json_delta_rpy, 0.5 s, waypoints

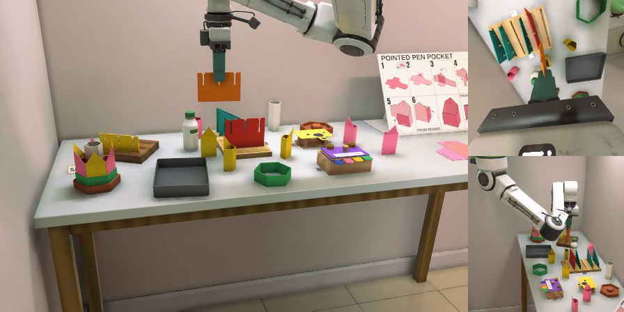R 717 -175 219, -1 0 -100, -73 69 1, 2. Base. Camera -3 646 443, 58 -72 -38, -77 -63 1

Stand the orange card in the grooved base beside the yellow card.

{"arm": {"position": {"x": 159.8, "y": 117.8, "z": -2.0}, "rotation": {"roll": 0.1, "pitch": -0.2, "yaw": -15.7}, "grip": 0.00}}
